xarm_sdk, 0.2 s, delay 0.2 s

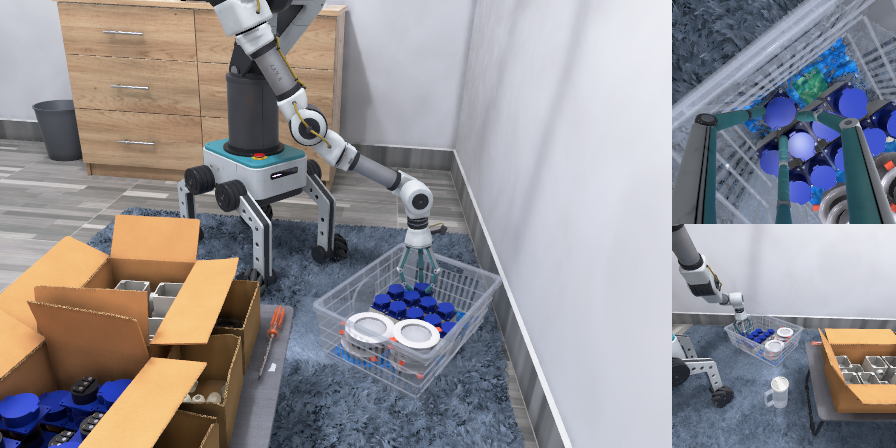R 593 157 84, 11 9 -99, 52 -85 -1, 51, tips 0 -39 201, 21 16 201, -26 14 201. Base. Camera 1321 -1021 915, -61 67 -42, 72 69 4
arm.set_servo_cartesian([592.9, 157.4, 84.4, -179.2, -8.1, 31.4])
arm.set_gripper_position(246)
arm.move_thumb(0.0, -38.8, 200.9)
arm.move_index(21.3, 16.2, 200.5)
arm.move_middle(-25.9, 13.9, 201.0)
base.move(0.0, 0.0, 0.0)

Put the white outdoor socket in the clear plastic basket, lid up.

arm.set_servo_cartesian([592.6, 157.0, 163.4, -179.2, -8.0, 31.5])
arm.set_gripper_position(216)
arm.move_thumb(0.0, -43.2, 199.9)
arm.move_index(22.4, 13.8, 199.5)
arm.move_middle(-14.5, 7.4, 199.2)
